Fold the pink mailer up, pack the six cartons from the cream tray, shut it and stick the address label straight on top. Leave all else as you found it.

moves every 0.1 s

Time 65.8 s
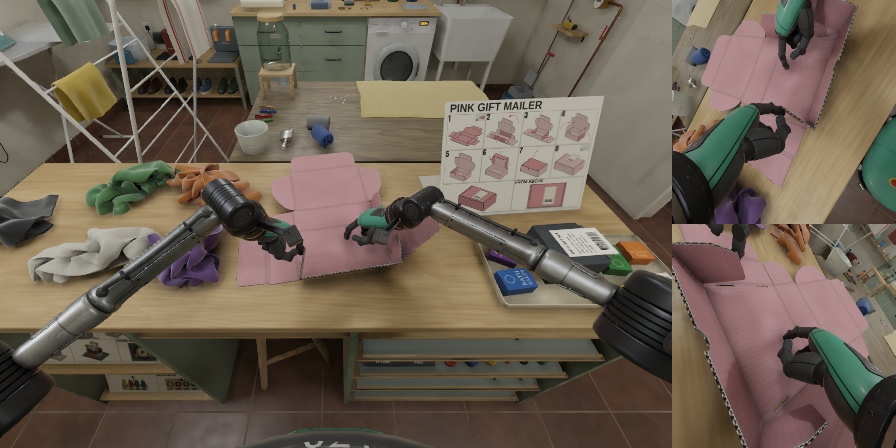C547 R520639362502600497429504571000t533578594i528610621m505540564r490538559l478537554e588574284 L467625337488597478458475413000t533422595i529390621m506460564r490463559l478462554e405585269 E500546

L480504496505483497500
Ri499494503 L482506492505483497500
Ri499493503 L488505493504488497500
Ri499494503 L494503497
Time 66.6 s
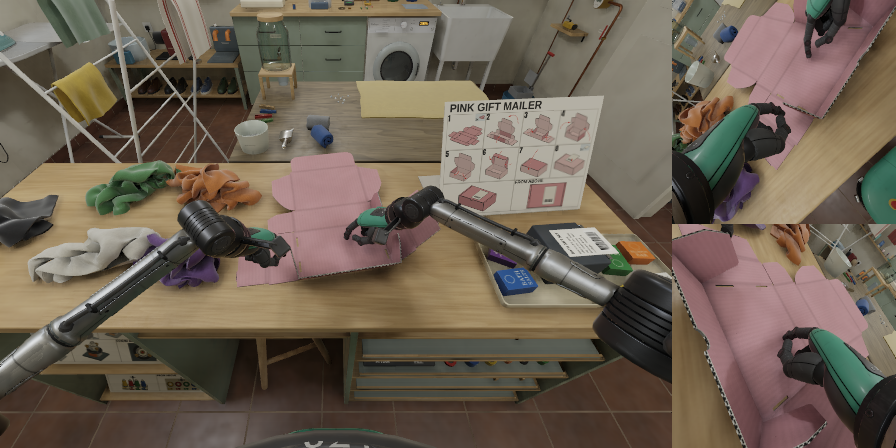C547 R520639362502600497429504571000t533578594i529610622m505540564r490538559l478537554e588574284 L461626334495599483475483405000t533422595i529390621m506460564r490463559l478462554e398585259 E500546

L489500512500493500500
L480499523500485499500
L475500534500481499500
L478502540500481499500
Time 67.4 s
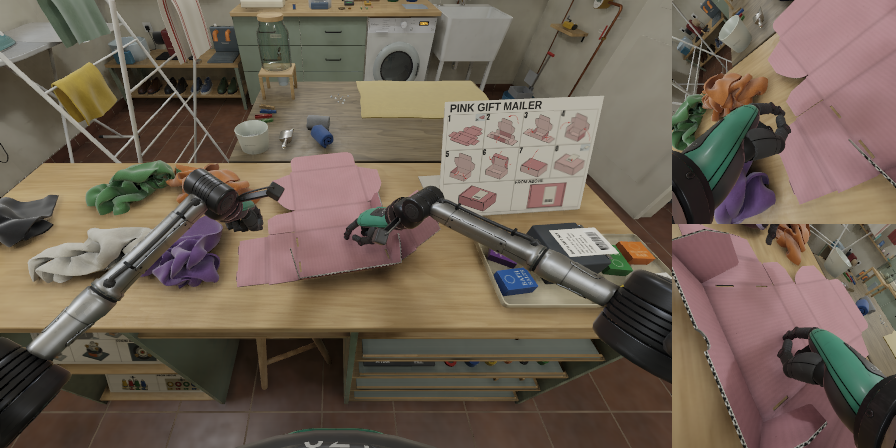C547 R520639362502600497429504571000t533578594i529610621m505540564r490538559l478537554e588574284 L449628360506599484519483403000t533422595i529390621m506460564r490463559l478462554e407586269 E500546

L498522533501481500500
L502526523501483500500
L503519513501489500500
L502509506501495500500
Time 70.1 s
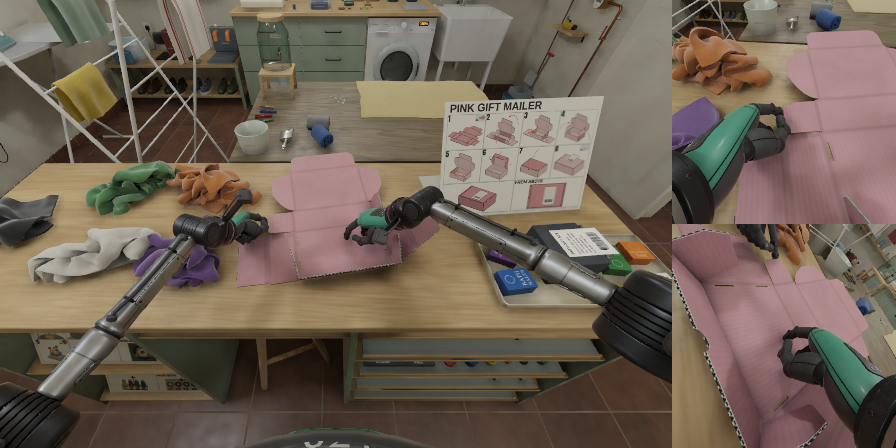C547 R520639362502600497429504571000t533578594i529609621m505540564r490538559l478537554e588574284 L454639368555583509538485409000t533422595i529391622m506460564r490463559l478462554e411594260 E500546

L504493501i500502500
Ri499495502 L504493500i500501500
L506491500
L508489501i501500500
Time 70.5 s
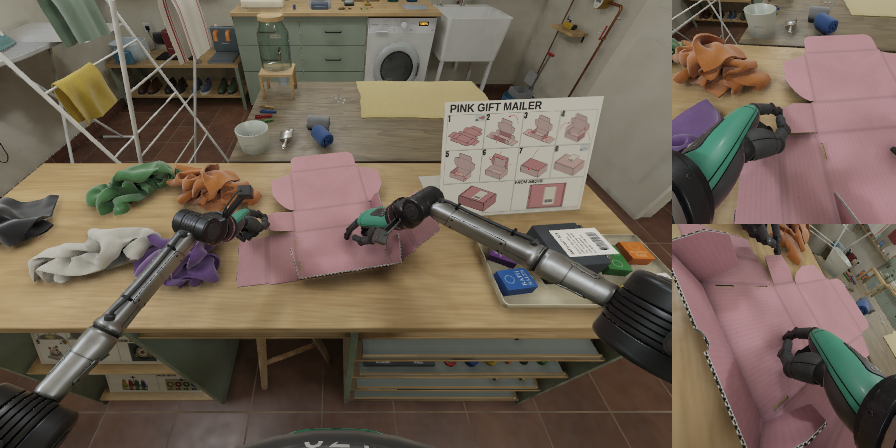C547 R520639362502600497429504571000t533578594i529609622m505540564r490538559l478537554e588574284 L456636367555583509538485409000t533422595i528392622m506460564r490463559l478462554e411594260 E500546

L511488501
L512488501i501500500
L509493502
Ri499495502 Li501500500
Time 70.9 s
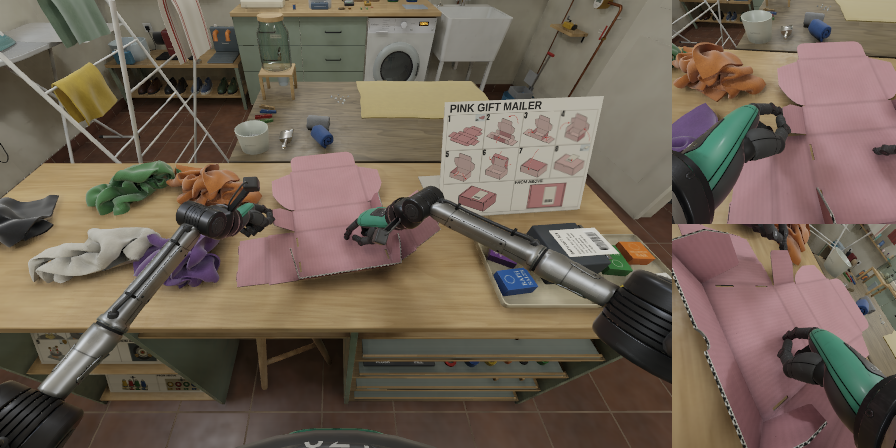C547 R520639362502600497429504571000t533578594i529610622m505540564r490538559l478537554e588574284 L460631367555583509538485409000t533422595i529391622m506460564r490463559l478462554e412594261 E500546

L500501503
Ri498496501
Li501499500
hold
L502501503
Ri499495502 L515494503498500503500
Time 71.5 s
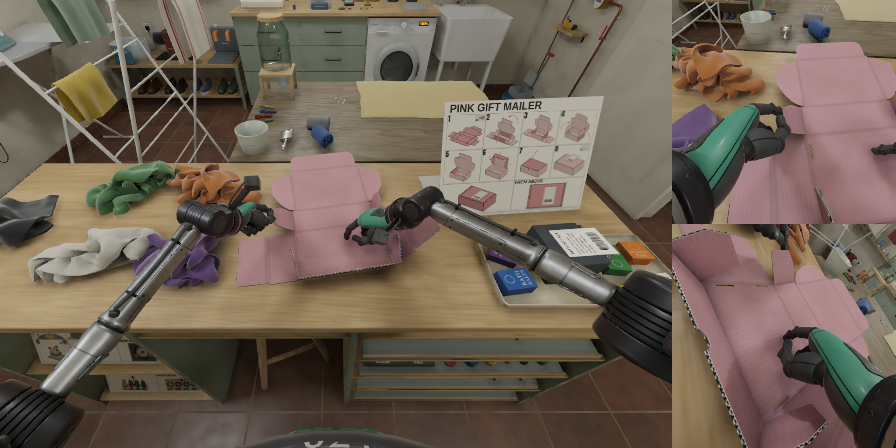C547 R520639362502600497429504571000t533578594i529610621m505540564r490538559l478537554e588574284 L460630367555583509538484409000t533422595i529390622m506460564r490463559l478462554e412594261 E500546

L530488504497501507500
L541488507495502511500
L544495510494503515500
L542505512493503516500i499500500
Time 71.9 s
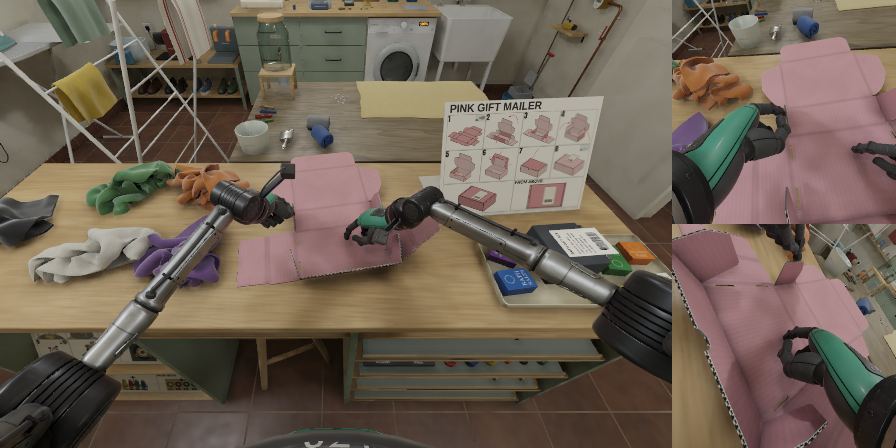C547 R520639362502600497429504571000t533578594i529610621m505540564r490538559l478537554e588574284 L473627368544590503538484409000t533422595i529389621m506460564r490463559l478462554e421593270 E500546

L538515514493503516500
L529526514493503516500
L519529513493503515500i501501500
L500511504496502509500
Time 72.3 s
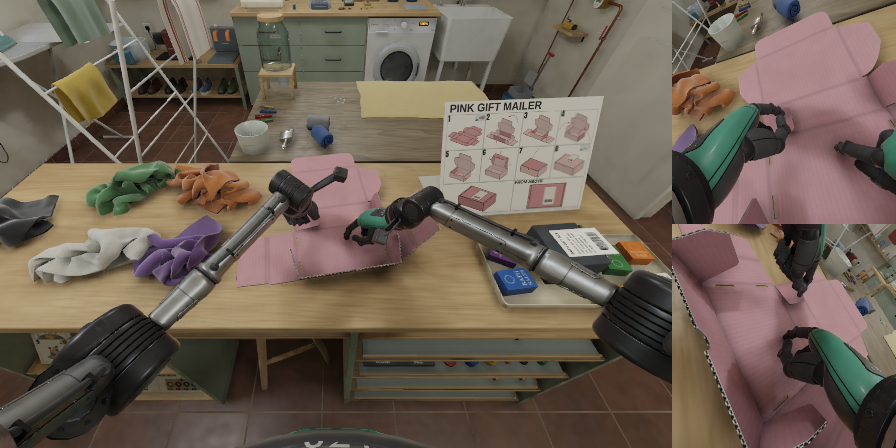C547 R520639362502600497429504571000t533578594i529610621m505540564r490538559l478537554e588574284 L485635372523597493538484409000t533422595i528389621m506460564r490463559l478462554e436588282 E500546

L482487496500501502500e482499497
L468476491502499497500i500501500e465504488
L462479490501499495500i500501500
L459488491501499493500
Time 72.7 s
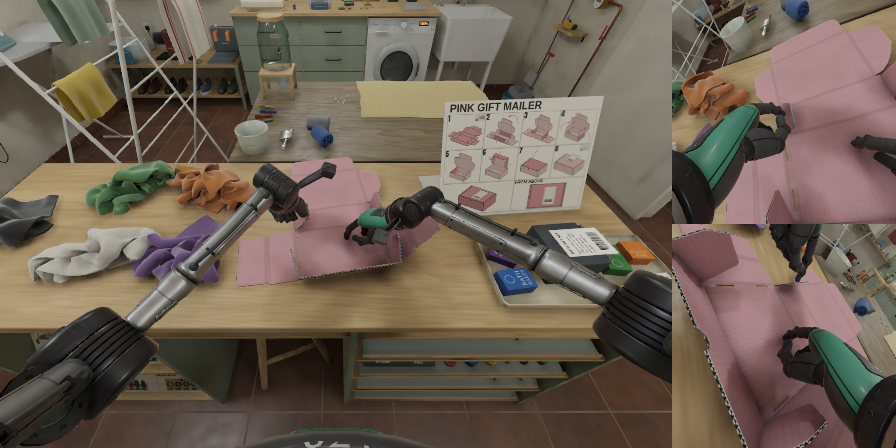C547 R520639362502600497429504571000t533578594i529610621m505540564r490538559l478537554e589574284 L475628369523597494538485409000t533422595i529391621m506460564r490463559l478462554e427589279 E500546

L460496494502499493500
L473501497i500499500
L488502501
Ri499494503
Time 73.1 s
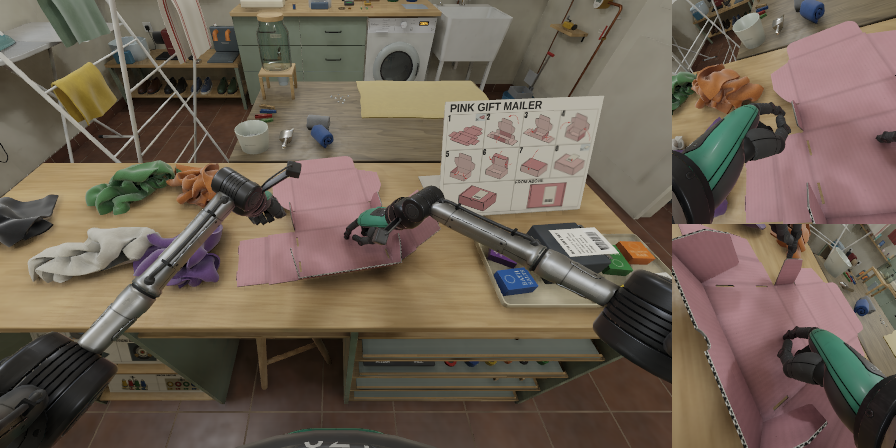C547 R520639362502600497429504571000t533578594i529610621m505540564r490538559l478537554e589574284 L465626366529596496538485409000t533422595i529390621m506460564r490463559l478462554e418590272 E500546

hold
hold
Ri498496502
R502513498 L494499498500503501500
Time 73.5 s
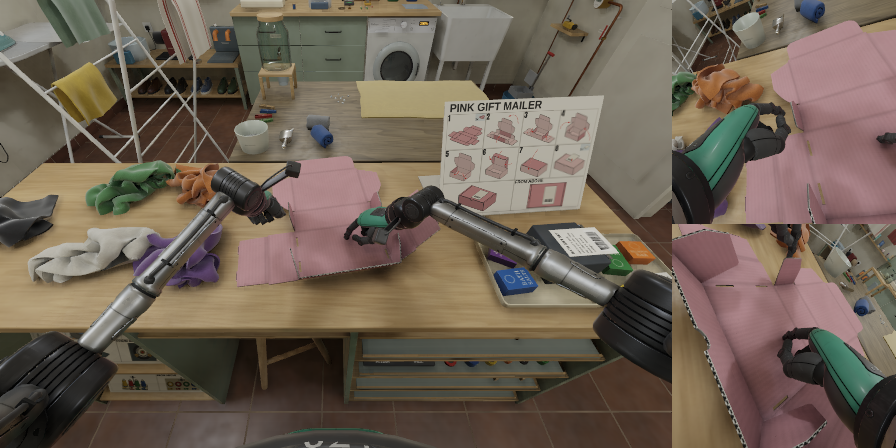C547 R520639362502600497429504571000t533578594i529610622m505540564r490538559l478537554e588574284 L464626366529596496538485409000t533422595i529390621m506460564r490463559l478462554e418590273 E500546

R502505498 L483494491500510504500
R502497499i499494502 L474490482501516506500
R501488500 L473489474502518507500
R499481504i500495501 L476492465502518507500
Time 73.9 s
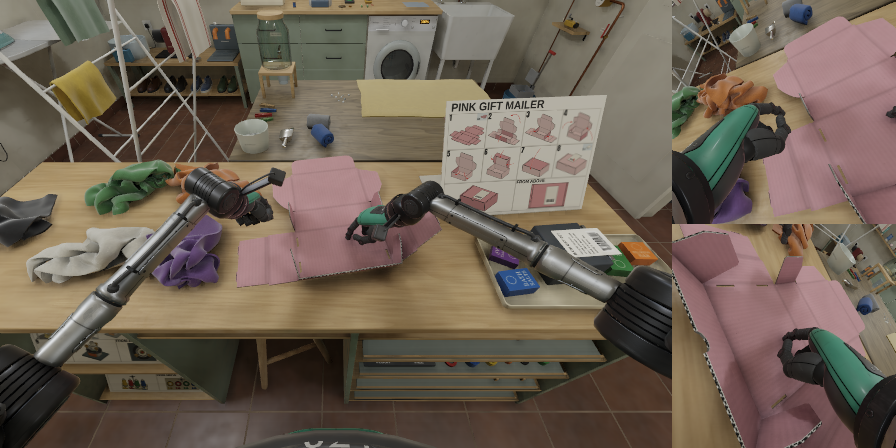C547 R521637360506600493430509570000t533578594i528606623m505540564r490538559l478537554e589573283 L456623359522597493522488403000t533422595i529390621m506460564r490463559l478462554e408588265 E500546

R496477510i500500499 L480493459501518507500
R492478518i501504498 L483496453501518507500
R488484524i501504498 L486499450501517507500
R486490528i501503499 L489502448501517506500e463475463
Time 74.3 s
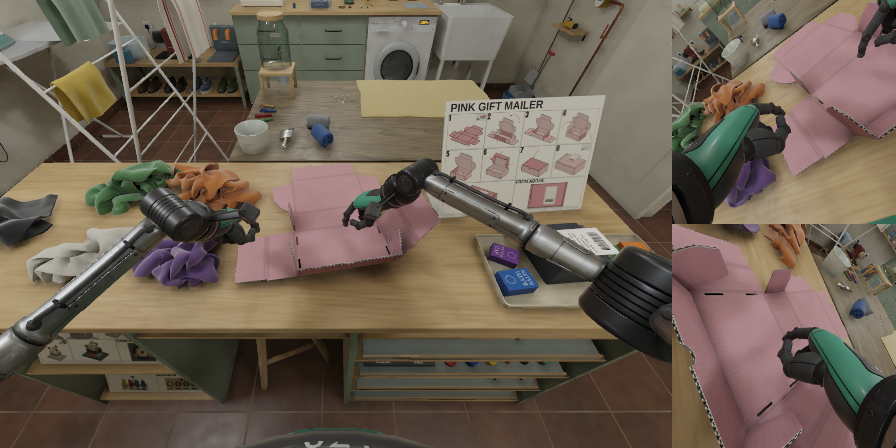C547 R518629367507599492430511570000t533578594i528608622m505540564r490538559l478537554e584570289 L449621341510599492499492400000t533422595i529390621m506460564r490463559l478462554e393583253 E500546

R486495529 L492503448501516506500e466470465
R487500529i500501500 L495504447501514505500e470467468
R488506528 L498505446500513505500e473464471
R491509523 L499505456500510504500
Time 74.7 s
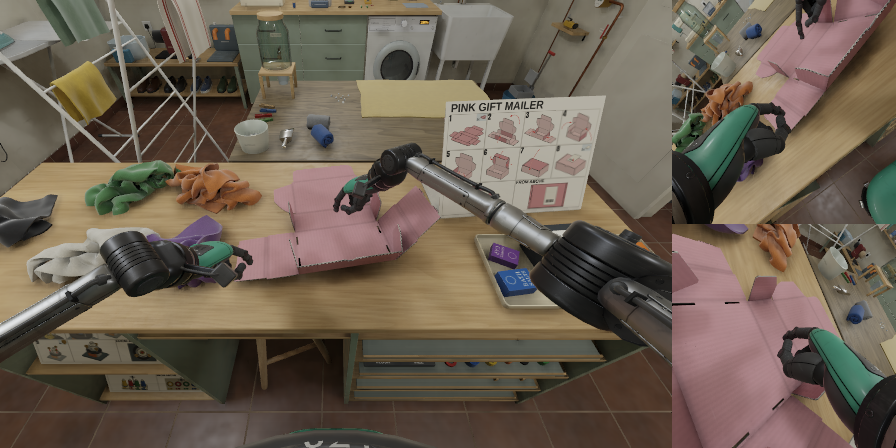C547 R513629378507599491430511570000t533578594i529610621m505540564r490538559l478537554e570567296 L446622320500600493480493402000t533422595i529390621m506460564r490463559l478462554e381570239 E500546

L500503476
hold
R501501501
hold
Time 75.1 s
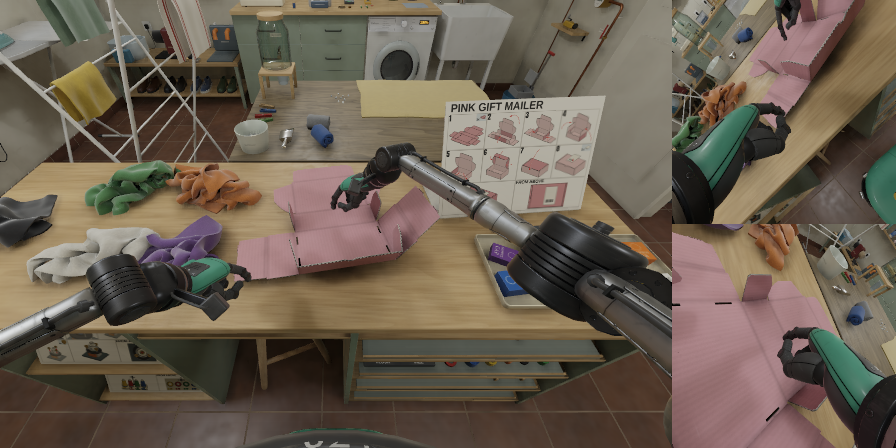C547 R512630382507599492430511570000t533578594i529610622m505540564r490538559l478537554e566566297 L446623314498600493475493403000t533422595i529390621m506460564r490463559l478462554e378565236 E500546

hold
L499500499500501500500
hold
L500500500i500499499m500500501
